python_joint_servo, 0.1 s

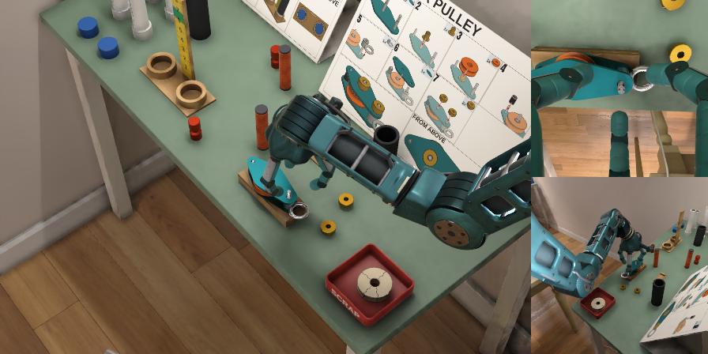R joints -14 21 86 -29 -79 -133, 545 66 89, 1 0 -100, -83 55 -1, 55, tips 0 -35 153, 31 18 152, -31 18 153. Torso joints 706. Base. Camera -105 724 1316, 45 -41 -80, -70 -71 -3
arm.servo_j([-0.253, 0.371, 1.506, -0.510, -1.383, -2.330])
arm.gripper.move(0.055)
arm.move_thumb(0.000, -0.035, 0.153)
arm.move_index(0.031, 0.018, 0.152)
arm.move_middle(-0.031, 0.018, 0.153)
torso.move(0.706)
base.move(0.000, 0.000, 0.000)

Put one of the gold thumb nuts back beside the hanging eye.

arm.servo_j([-0.271, 0.229, 1.682, -0.488, -1.409, -2.377])
arm.gripper.move(0.048)
arm.move_thumb(0.000, -0.031, 0.152)
arm.move_index(0.026, 0.015, 0.151)
arm.move_middle(-0.025, 0.014, 0.151)
